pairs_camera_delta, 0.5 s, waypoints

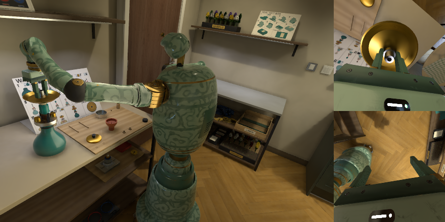R 254 -179 1654, -13 89 44, 54 -31 78, 110. L -587 -78 893, -13 89 44, -31 39 -87, 31. Base. Camera 716, 13 -89 -44

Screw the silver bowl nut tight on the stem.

R: position x=+0 y=+0 z=+0 rotation rx=+0.0 ry=+0.0 rz=+0.0 | L: position x=+1 y=-1 z=-1 rotation rx=-6.3 ry=+42.9 rz=+21.8 grip=-31 | base forward=+0 left=+0 turn_left=+0.0
